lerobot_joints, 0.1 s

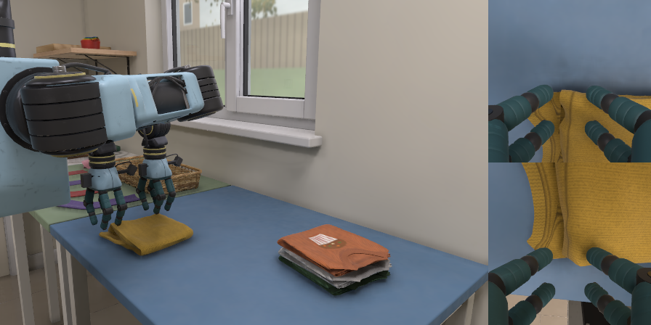R joints 96 -10 -106 99 -87 72 13, 278 125 55, 0 0 -100, 8 -100 0, 29, tips 19 -22 131, 19 22 131, -19 22 131, -19 -22 131. L joints 91 42 -104 110 -94 77 -17, 429 137 54, -1 0 -100, 8 -100 0, 28, tips 18 22 131, 19 -22 131, -19 -22 131, -19 23 131. Torso joints 639. Base. Camera -124 -758 392, 69 69 -21, 71 -70 1
{"right_j1.pos": 95.9, "right_j2.pos": -9.9, "right_j3.pos": -106.0, "right_j4.pos": 98.6, "right_j5.pos": -86.6, "right_j6.pos": 72.2, "right_j7.pos": 12.8, "right_grip.pos": 26, "right_thumb_x.pos": 18.5, "right_thumb_y.pos": -22.2, "right_thumb_z.pos": 131.4, "right_index_x.pos": 18.6, "right_index_y.pos": 22.5, "right_index_z.pos": 131.2, "right_middle_x.pos": -18.6, "right_middle_y.pos": 21.9, "right_middle_z.pos": 131.1, "right_ring_x.pos": -18.6, "right_ring_y.pos": -21.8, "right_ring_z.pos": 131.2, "left_j1.pos": 91.2, "left_j2.pos": 42.4, "left_j3.pos": -104.1, "left_j4.pos": 110.1, "left_j5.pos": -93.6, "left_j6.pos": 77.1, "left_j7.pos": -17.4, "left_grip.pos": 25, "left_thumb_x.pos": 18.4, "left_thumb_y.pos": 21.8, "left_thumb_z.pos": 130.8, "left_index_x.pos": 18.6, "left_index_y.pos": -22.2, "left_index_z.pos": 131.4, "left_middle_x.pos": -18.6, "left_middle_y.pos": -22.1, "left_middle_z.pos": 130.8, "left_ring_x.pos": -18.6, "left_ring_y.pos": 22.5, "left_ring_z.pos": 130.9, "t1.pos": 639.0, "forward.pos": 0.0, "left.pos": 0.0, "turn_left.pos": 0.0}

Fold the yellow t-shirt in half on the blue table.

{"right_j1.pos": 95.5, "right_j2.pos": -11.4, "right_j3.pos": -105.8, "right_j4.pos": 96.7, "right_j5.pos": -86.3, "right_j6.pos": 72.5, "right_j7.pos": 12.0, "right_grip.pos": 25, "right_thumb_x.pos": 18.5, "right_thumb_y.pos": -22.2, "right_thumb_z.pos": 131.5, "right_index_x.pos": 18.6, "right_index_y.pos": 22.1, "right_index_z.pos": 131.1, "right_middle_x.pos": -18.6, "right_middle_y.pos": 22.3, "right_middle_z.pos": 131.4, "right_ring_x.pos": -18.6, "right_ring_y.pos": -22.1, "right_ring_z.pos": 131.3, "left_j1.pos": 91.3, "left_j2.pos": 43.8, "left_j3.pos": -104.2, "left_j4.pos": 110.7, "left_j5.pos": -93.6, "left_j6.pos": 77.2, "left_j7.pos": -18.0, "left_grip.pos": 25, "left_thumb_x.pos": 18.4, "left_thumb_y.pos": 21.6, "left_thumb_z.pos": 130.8, "left_index_x.pos": 18.6, "left_index_y.pos": -22.3, "left_index_z.pos": 131.4, "left_middle_x.pos": -18.6, "left_middle_y.pos": -22.2, "left_middle_z.pos": 130.8, "left_ring_x.pos": -18.6, "left_ring_y.pos": 22.2, "left_ring_z.pos": 130.8, "t1.pos": 639.0, "forward.pos": -0.1, "left.pos": 0.0, "turn_left.pos": 0.0}
